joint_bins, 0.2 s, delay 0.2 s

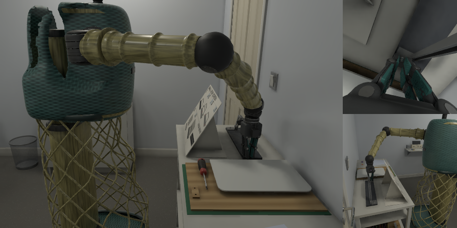R joints 93 27 58 94 90 60 -41, 749 -70 30, 0 -1 -100, 96 29 0, 15. Torso joints 774. Base. Camera 514 -1235 568, -10 95 -30, 99 11 1

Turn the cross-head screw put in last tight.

128 128 128 128 128 128 140 0 128 128 128 128
